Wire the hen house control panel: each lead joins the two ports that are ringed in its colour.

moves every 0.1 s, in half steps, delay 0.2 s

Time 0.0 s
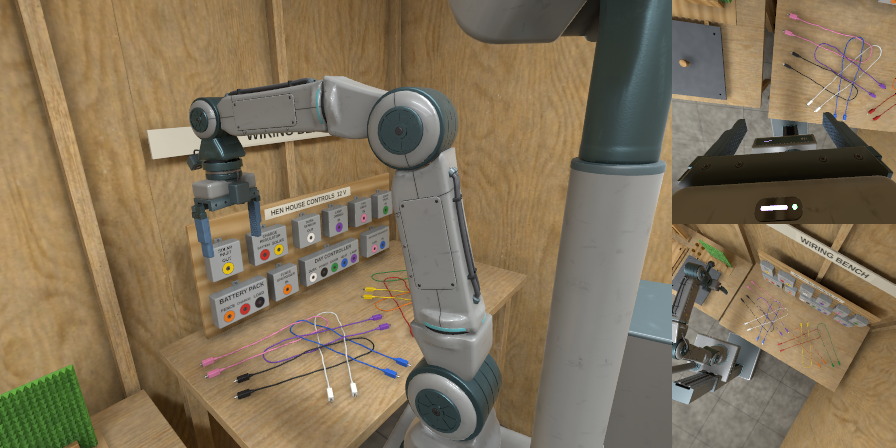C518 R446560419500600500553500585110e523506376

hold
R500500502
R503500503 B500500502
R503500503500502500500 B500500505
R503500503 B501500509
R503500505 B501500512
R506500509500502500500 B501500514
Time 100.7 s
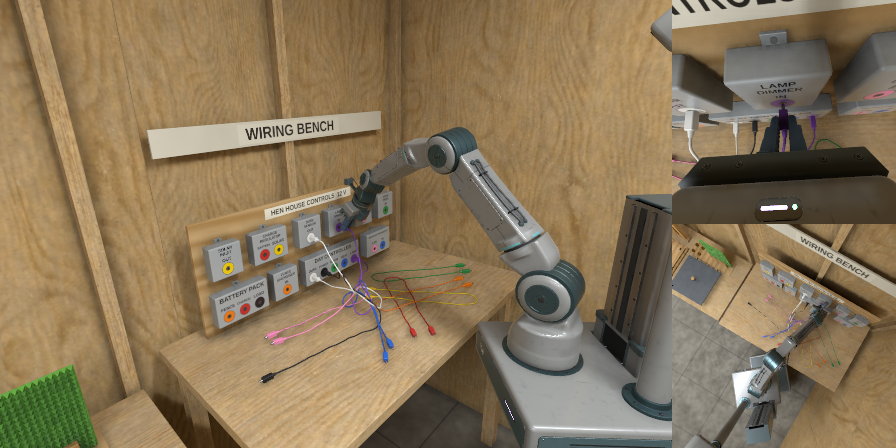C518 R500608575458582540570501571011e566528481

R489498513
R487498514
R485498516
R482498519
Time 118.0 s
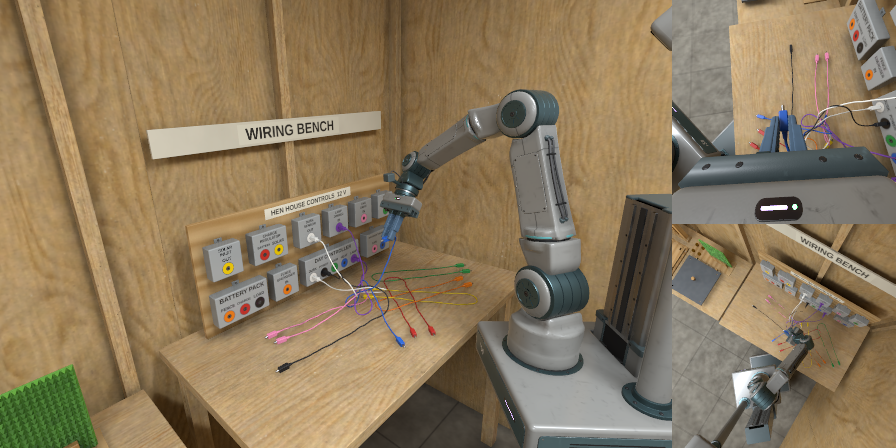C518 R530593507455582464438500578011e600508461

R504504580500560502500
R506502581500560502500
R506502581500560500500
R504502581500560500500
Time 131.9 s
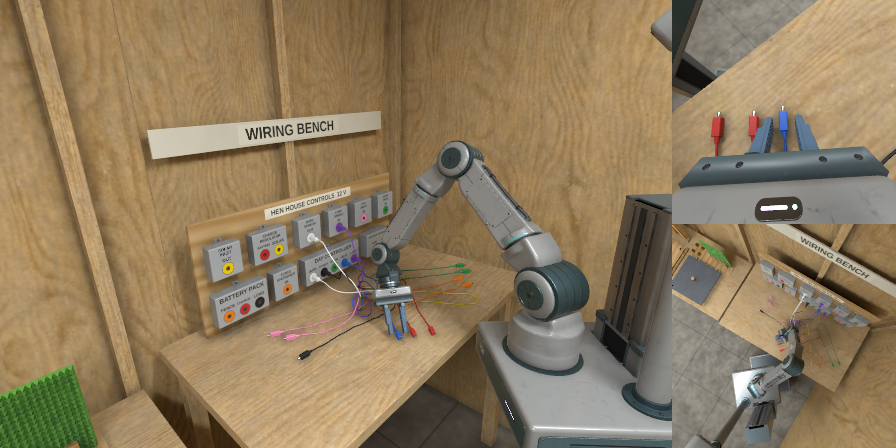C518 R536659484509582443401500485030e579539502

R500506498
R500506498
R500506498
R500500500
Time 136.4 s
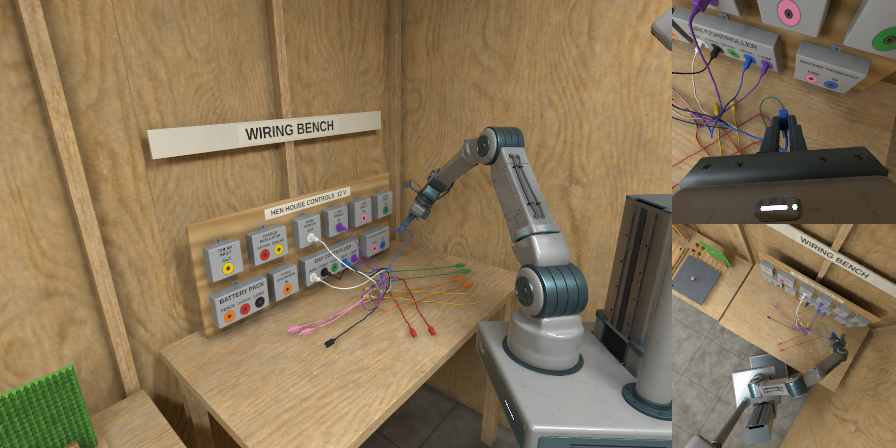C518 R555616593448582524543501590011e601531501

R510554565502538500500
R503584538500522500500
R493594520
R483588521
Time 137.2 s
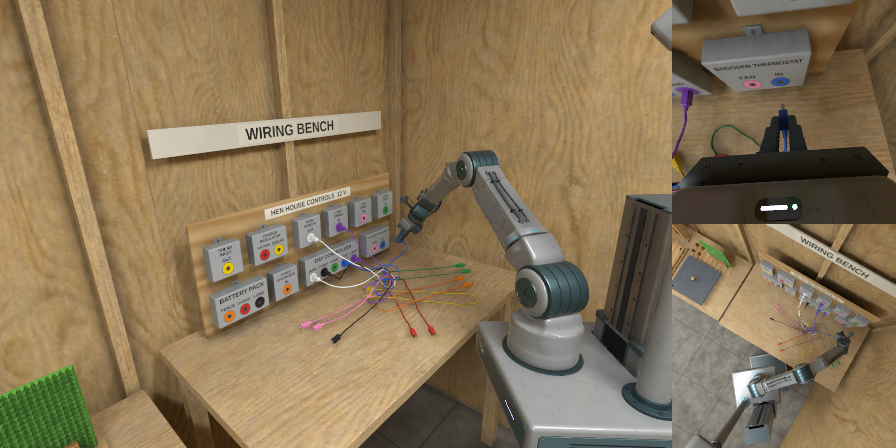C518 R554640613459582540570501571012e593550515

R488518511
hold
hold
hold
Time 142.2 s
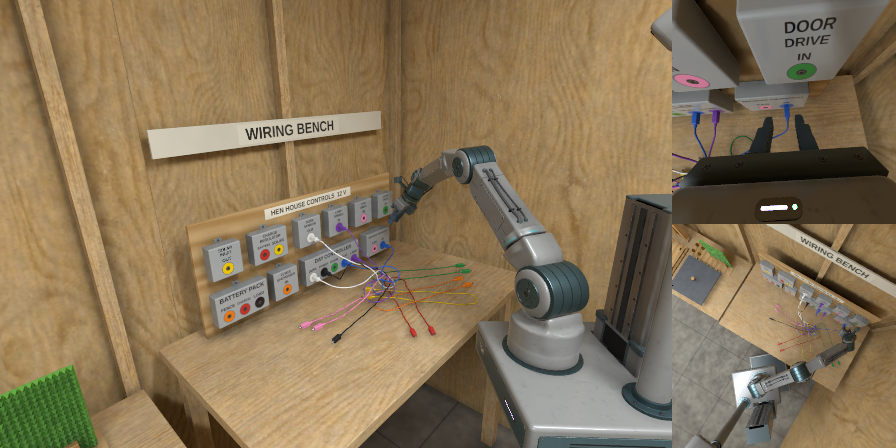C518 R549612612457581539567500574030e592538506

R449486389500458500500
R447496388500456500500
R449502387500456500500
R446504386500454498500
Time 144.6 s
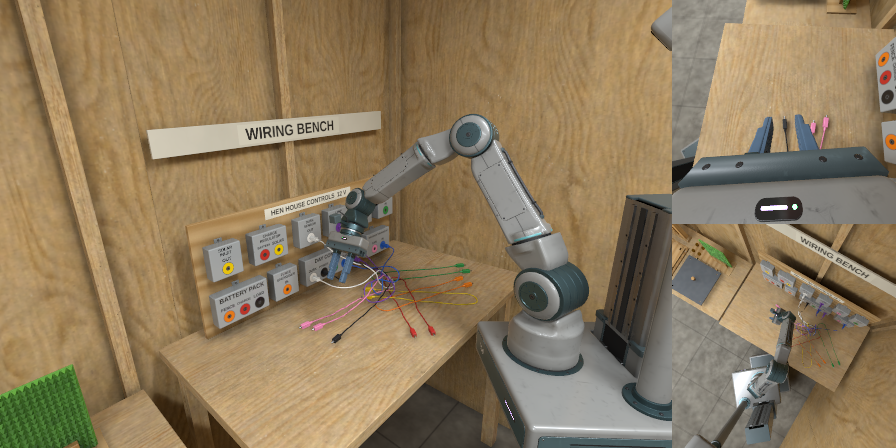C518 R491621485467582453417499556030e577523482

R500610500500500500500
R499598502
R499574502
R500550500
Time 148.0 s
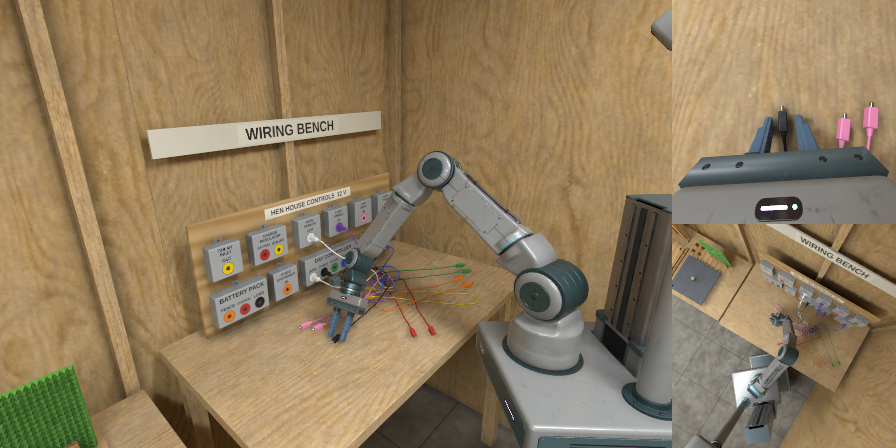C518 R491660484467582453419500558030e565544499

hold
hold
hold
hold
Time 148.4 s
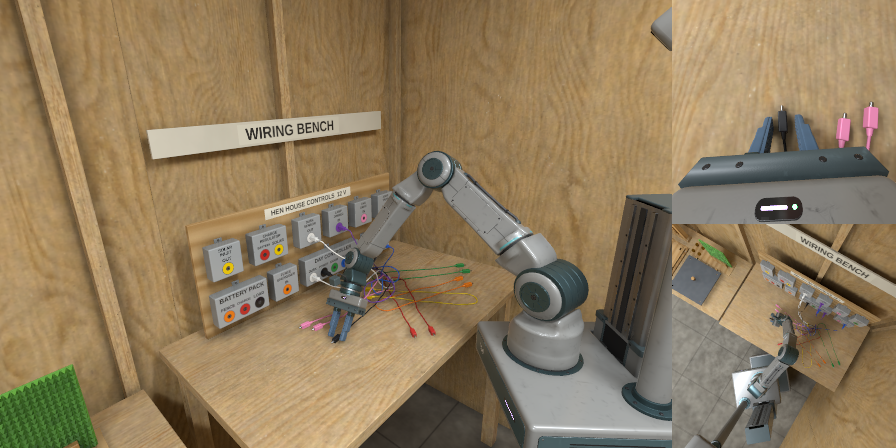C518 R491660484467582453419501558031e565544499

R502500500500500500469
hold
hold
hold
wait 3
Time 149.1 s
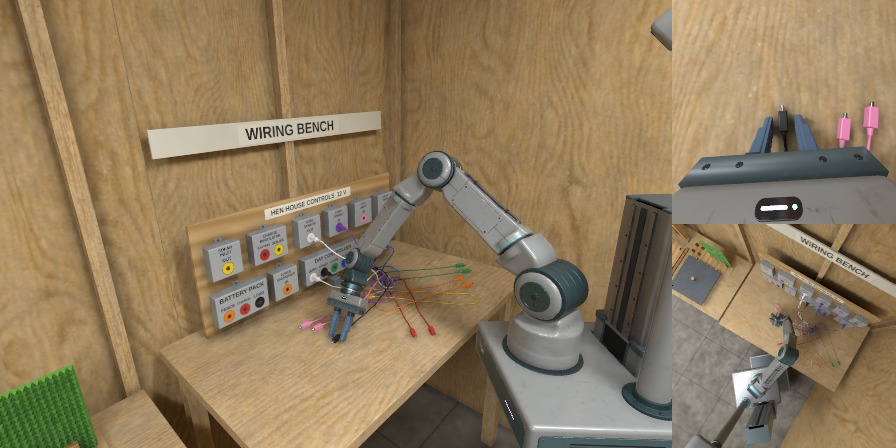C518 R491660484467582453419501558016e565544499

hold
R500480500
R500458500
R500430500
R500412500
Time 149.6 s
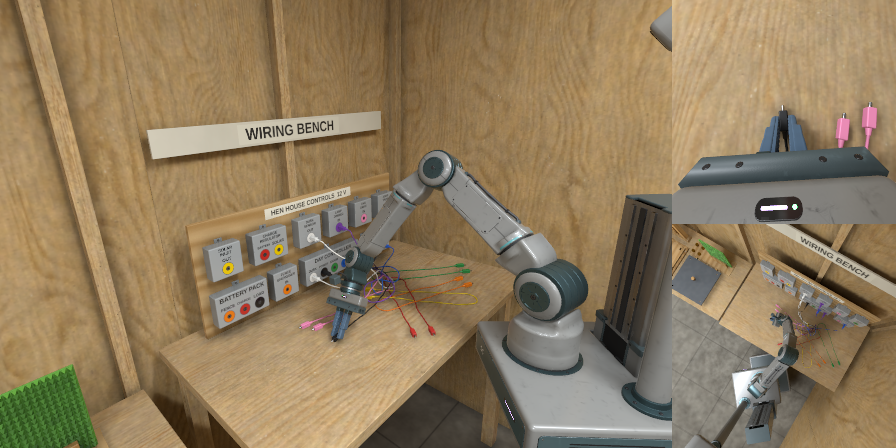C518 R491658484467582453419501558011e566543498

R498394500500502500500
R492388502500506500500
R477390506500520500500
R462400512499536502500
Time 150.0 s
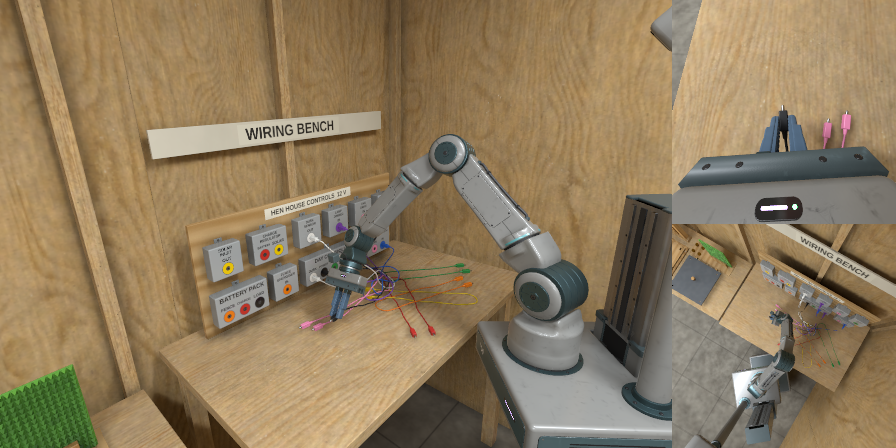C518 R490637484466582454420500560011e572530488

R452430514499548502500
R449464517500554500500
R446494516500558500500
R449506517500558500500
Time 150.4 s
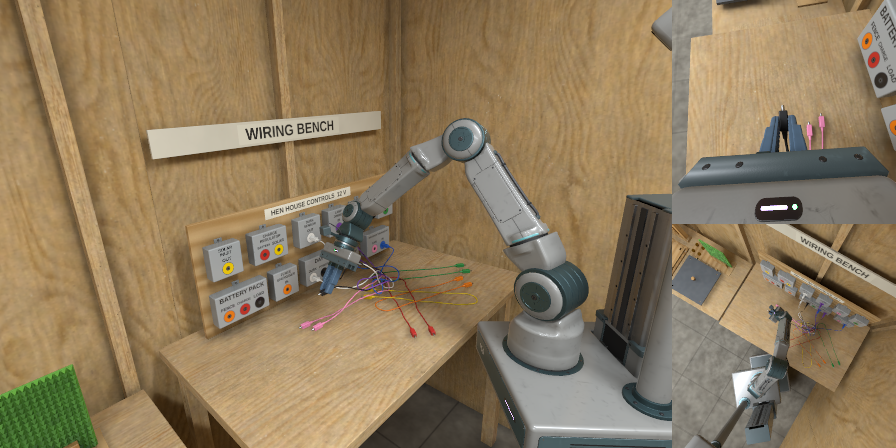C518 R482622487454582466441500581011e575522479

R451512517500558502500
R451512517500558502500
R448512515500560502500
R450512515500560500500
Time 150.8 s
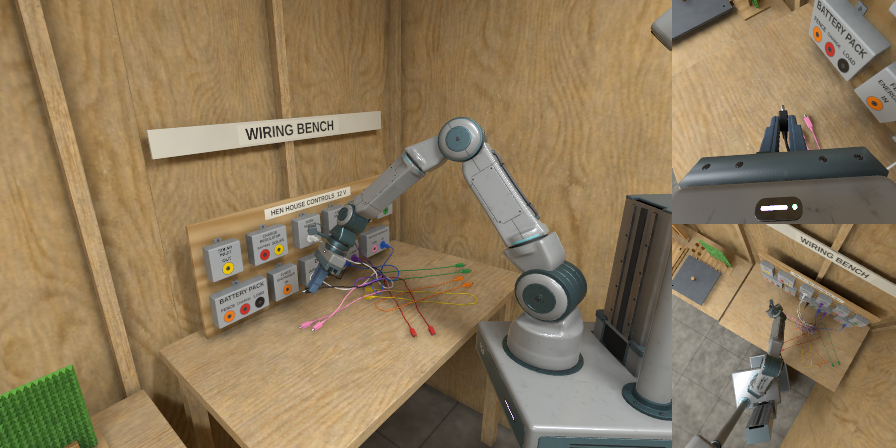C518 R471624490444582487478501598011e569522473

R450512515500558500500
R450512515500558500500
R449512517502558500500
R448514515502558500500
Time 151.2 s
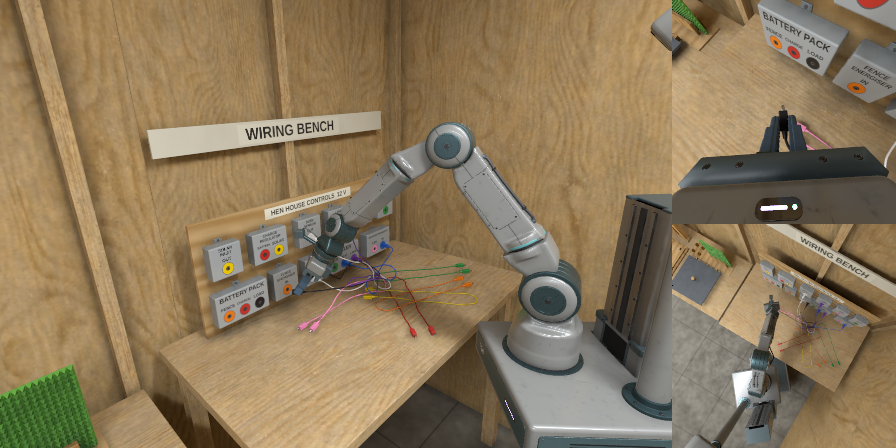C518 R462627494443582510518501598011e558523460

R448514515500558500500
R447518518500556500500
R444532524502548500500
R444548531502538500500
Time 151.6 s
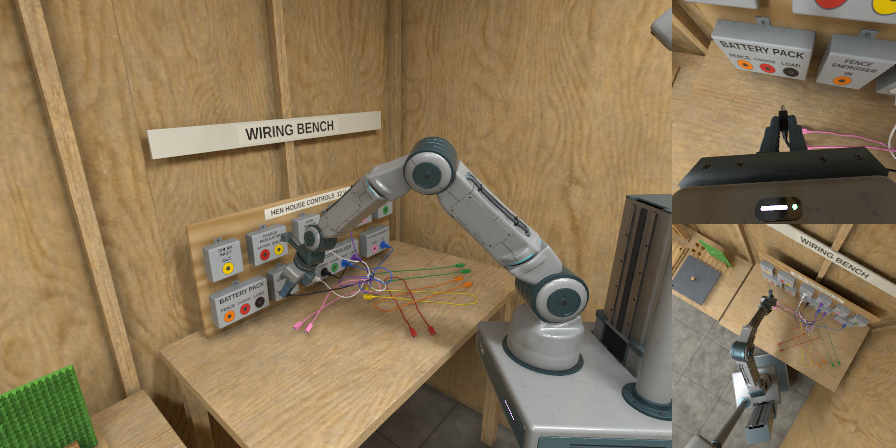C518 R451630497452582531555501583011e541534437

R451560535502524500500
R461560535500512500500
R471552526
R480538519
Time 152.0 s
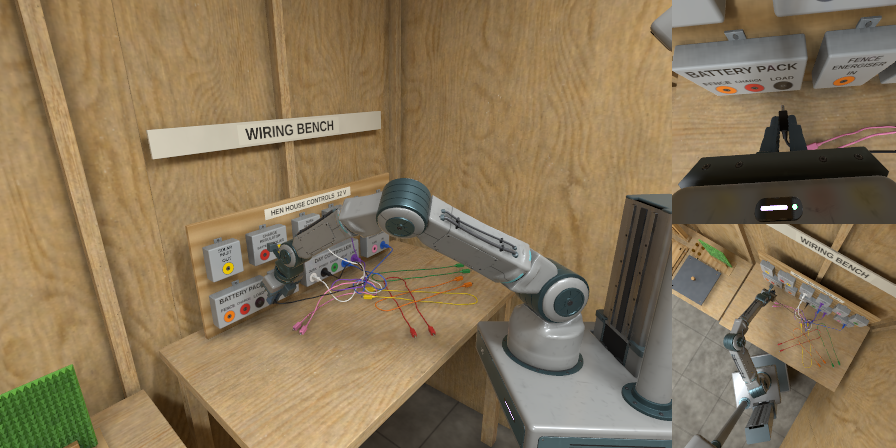C518 R441640503459582540570500571011e527552431

R490520509
R497508505
hold
hold
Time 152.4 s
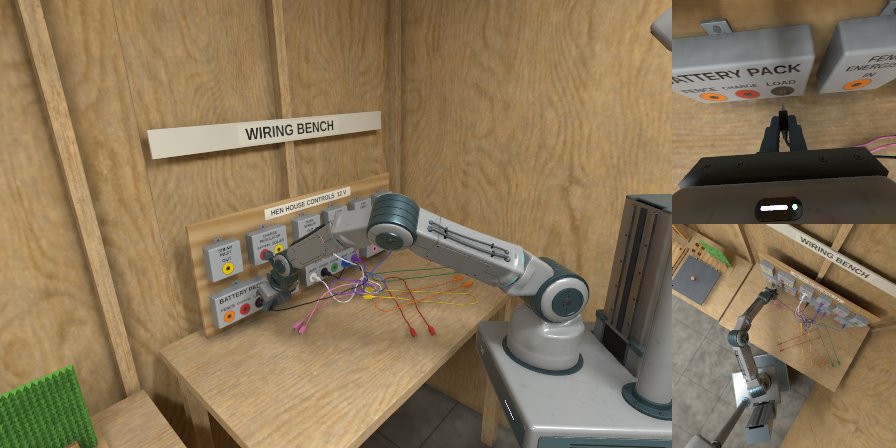C518 R439646506459582540570500571011e525557434

hold
R498498500
R495498505
R494498508
R492500510
R492500510
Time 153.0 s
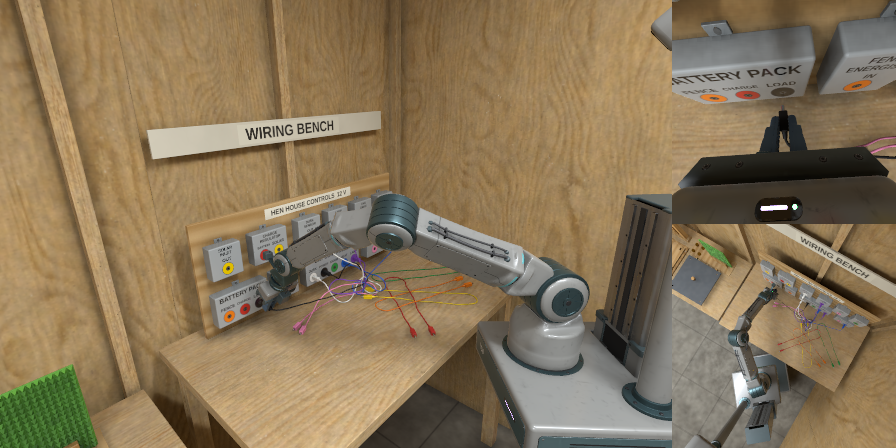C518 R438645507459582540570500571011e524557435

R490500511
R492500508
R492500508
R492498508
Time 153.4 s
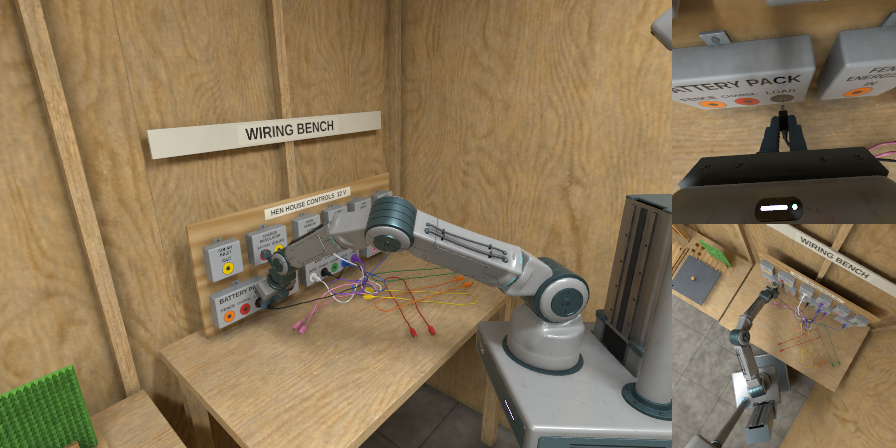C518 R437645508459582540570500571011e524559436

R490498509
R490498509
R490498509
R488498511
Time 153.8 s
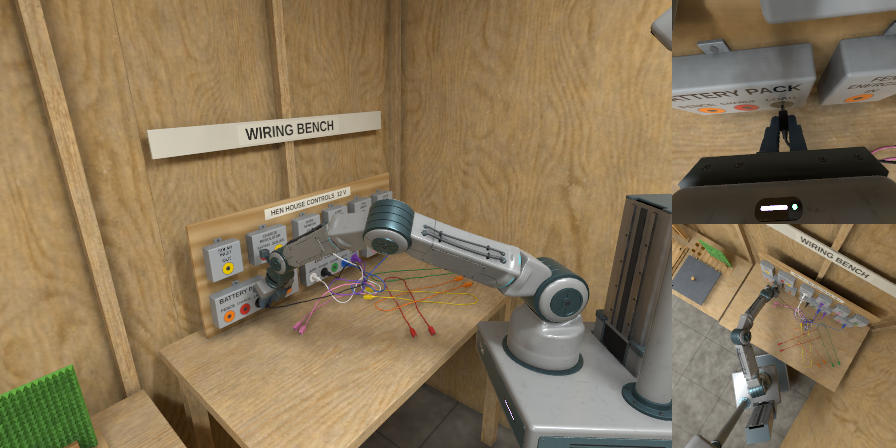C518 R435645510459582540570500571011e523561438

R486498512
R485498514
R481500515e493518504
R480500518
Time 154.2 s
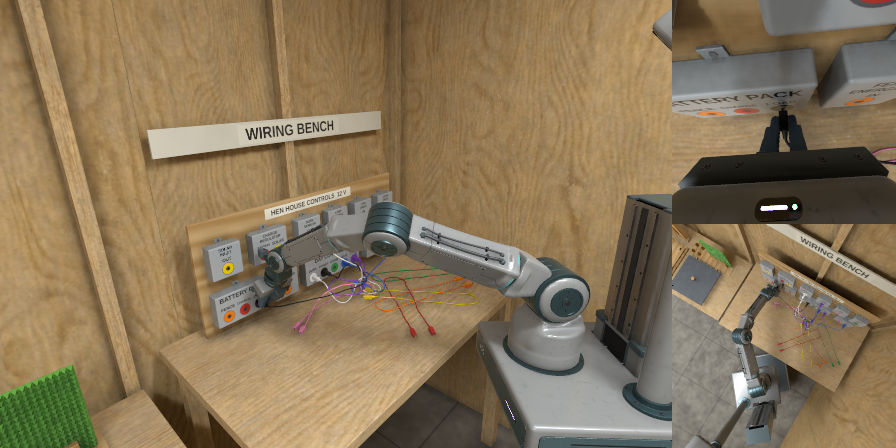C518 R434645511460583539570500571011e522562439

R498502500500500500500
R498500500500500502500
hold
hold
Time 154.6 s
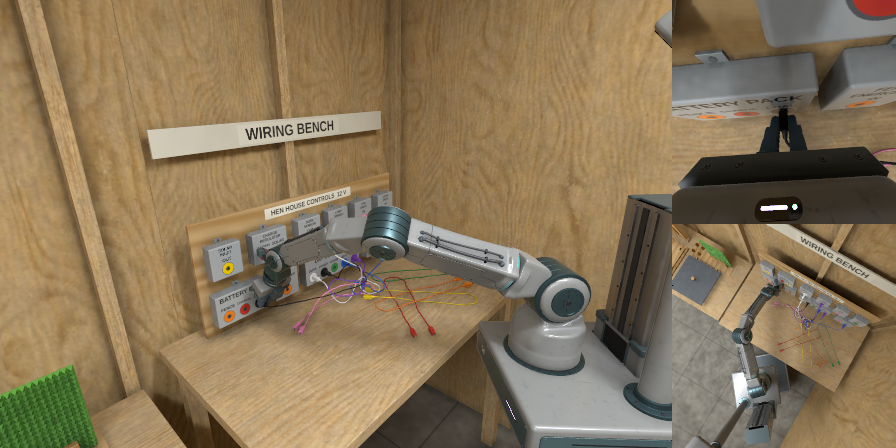C518 R433645511461583539571500571011e522563439

hold
hold
R500498500503500503500
R501498498
hold
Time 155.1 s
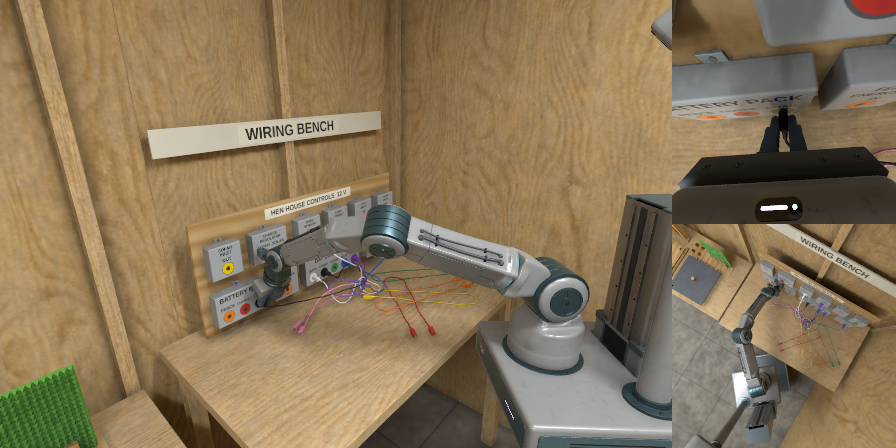C518 R433645511460583539570500571011e522563439

hold
R501498498
R501498498500500500519
hold
hold
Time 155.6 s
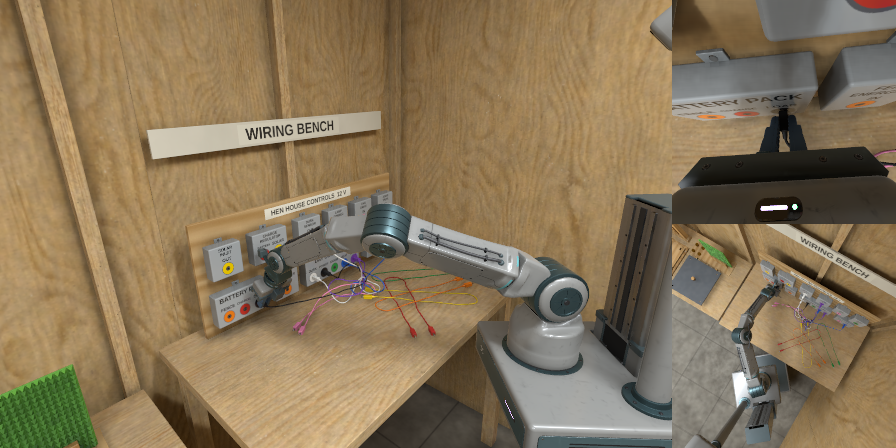C518 R433645511459582540570500571011e522563438

hold
R502498500
R507482494
R515466488
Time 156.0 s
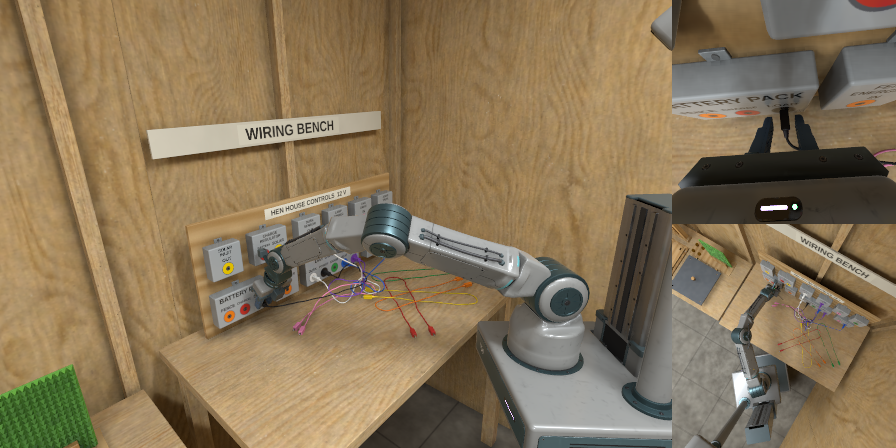C518 R434645511459582540570500571030e522562438

R530450472500498500500
R545450460500492500500
R550460461500476500500
R545478472500458498500
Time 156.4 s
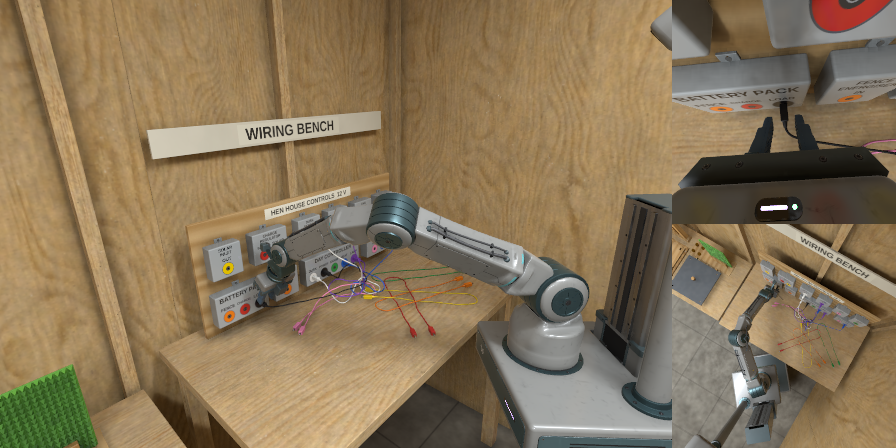C518 R438638507458582540569500572030e525556435

R536494487500446498500
R529498491500442500500
R527498491500442500500
R527496491500442500510
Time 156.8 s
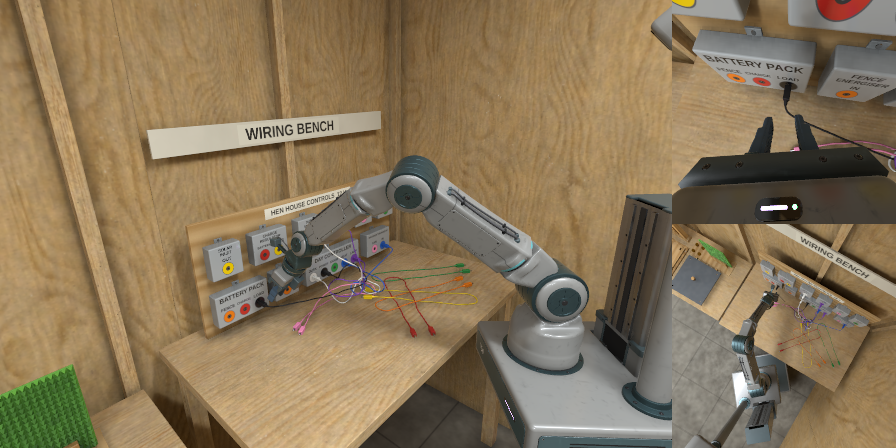C518 R447634502448582524541500591030e540536449

R524498490500440498500
R524498490500440500500
R524500490500442500500
R527500491500442500500
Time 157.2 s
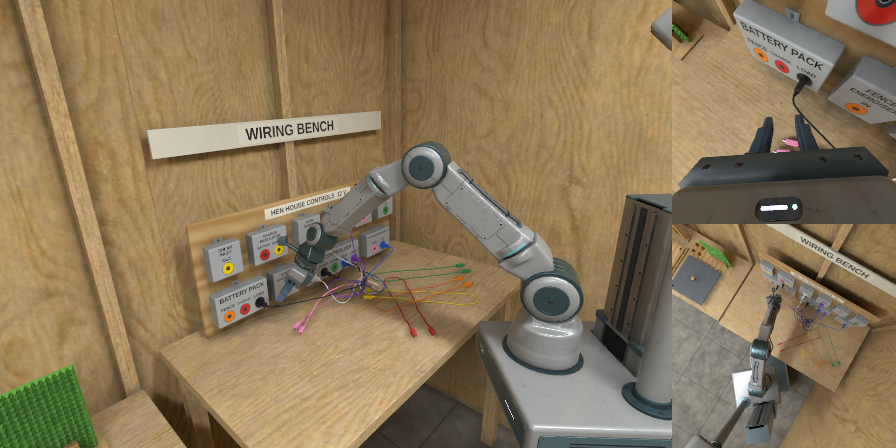C518 R452634499443582501502500600030e551533470

R527498491500442500500
R527500491500442500500
R529502491500442498500
R527502491500442498500
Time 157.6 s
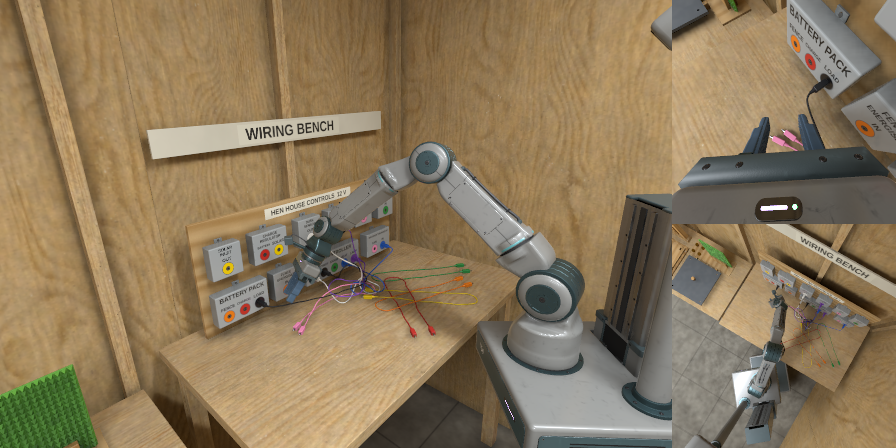C518 R456633498446582482467499594040e556535480

R527512491500442498500
R525528492498444500500
R521556495498456500500
R513572495500470500500
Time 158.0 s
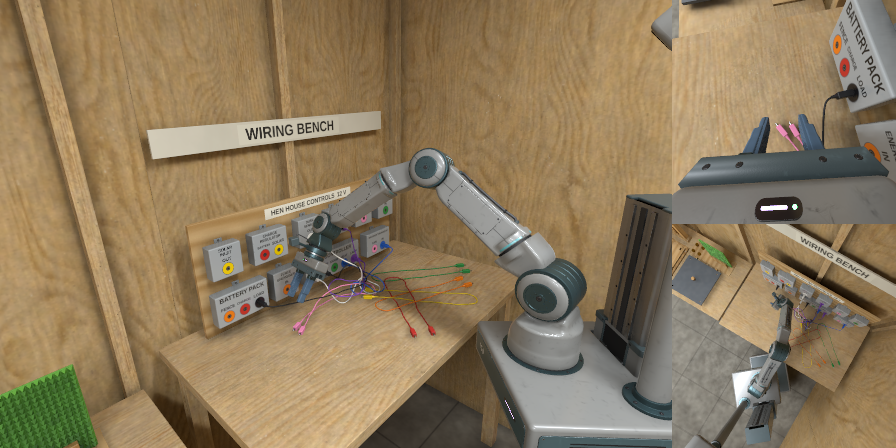C518 R463636496460582460429500571040e557543490

R507568496500484500500
R501548498500494500500
R502526500
R500510500
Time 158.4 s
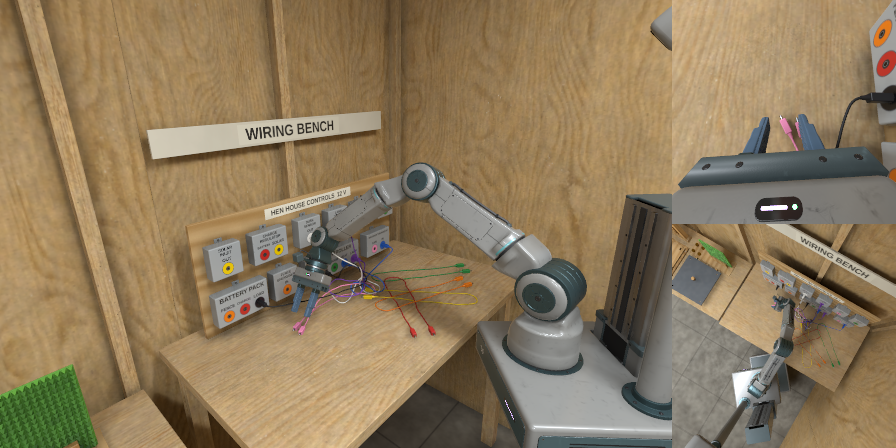C518 R464648495466582454420500559040e553552495

hold
hold
hold
R500500498502496500480
R499504494501492498500
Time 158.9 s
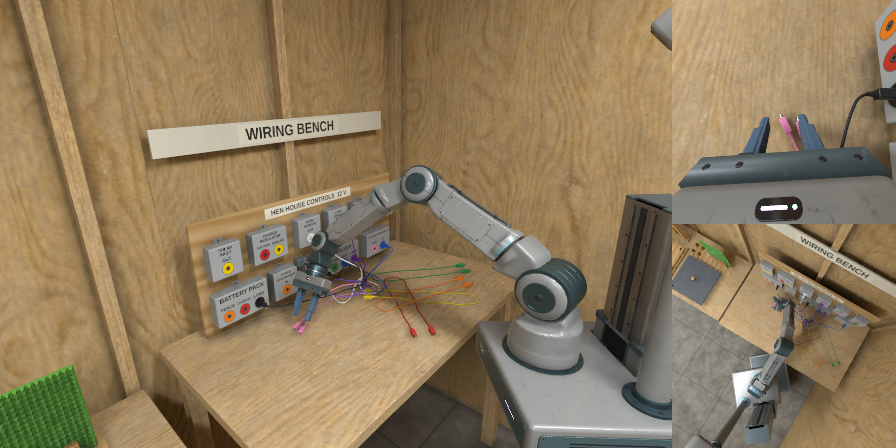C518 R464649495466582454420500560040e553552495

R498508492501488498500
R498510492501486498500
R500508492502486500500
R498508492504486499500
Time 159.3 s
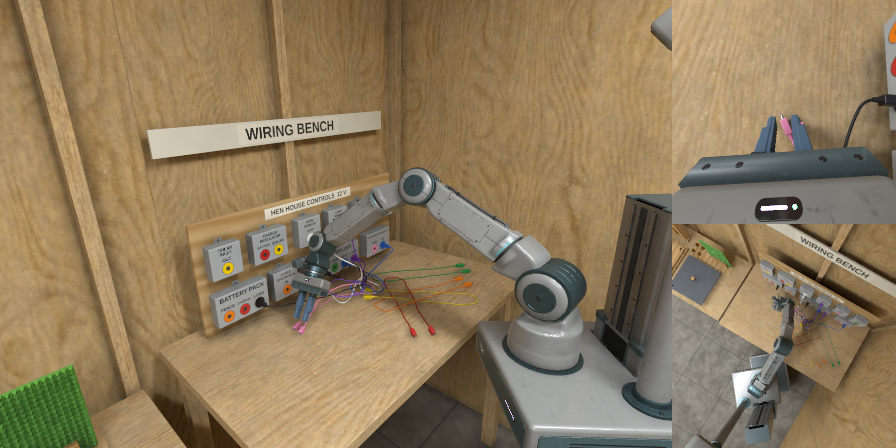C518 R464651494470583453416500554020e551554495

R498508492504486499500
R498508492503486497500
R500508492501486498500
R498508492502486500500
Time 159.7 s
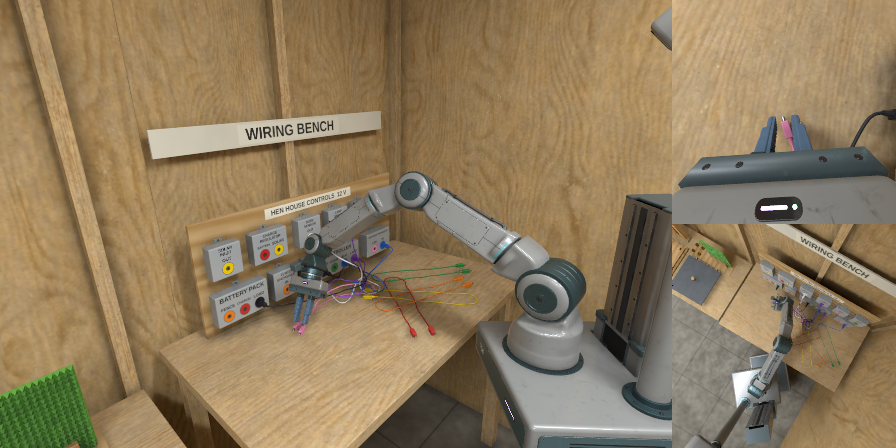C518 R464652492476584452411500545020e549556494

R499510494502486500500
R499508494502486500500
R500508494504486499500
R500508492504486499500
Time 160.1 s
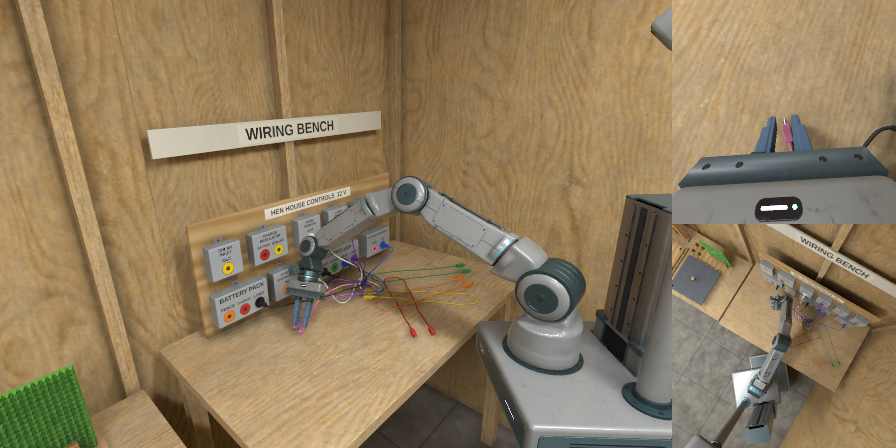C518 R464654491480585451407500537020e547559494

R498510492504486499500
R498510492502486500500
R499510494502490500500
R499510496
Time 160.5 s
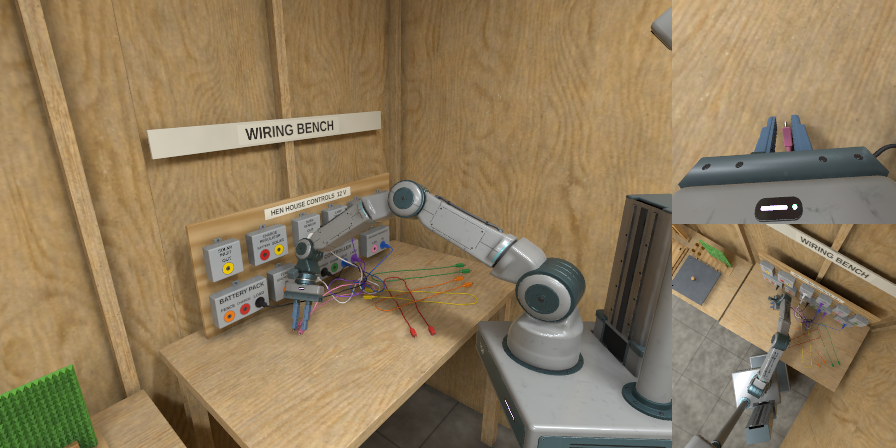C518 R463656490486586451404500527020e544562492

R500510500
R500512500
R500512500
R500512500
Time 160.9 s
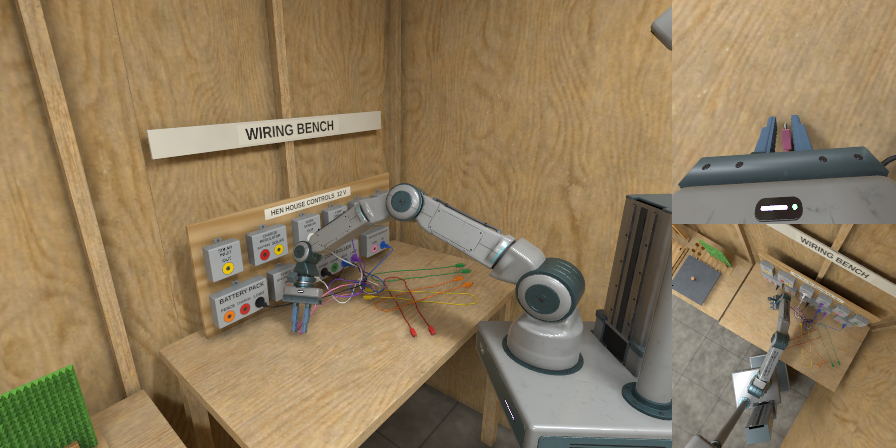C518 R463658489487586451403500525020e543563492

R500510500
R500508500
R500506498
R500506498
